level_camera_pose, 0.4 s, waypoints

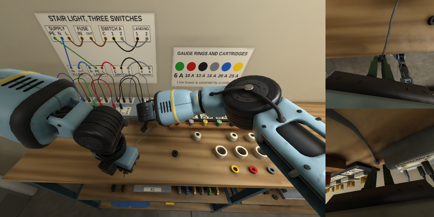R -21 434 453, 20 68 70, -95 -4 31, 19. L -125 387 143, 0 100 0, 95 0 -32, 12. Base. Head 0 42. Camera 471, 0 66 75, 100 0 0
R495608363520568570405496531019 L469597286500600500595500468012 B500500500 E500500

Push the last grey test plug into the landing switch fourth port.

R495609364521569569405497531019 L469597287500600500595500468000 B501500500
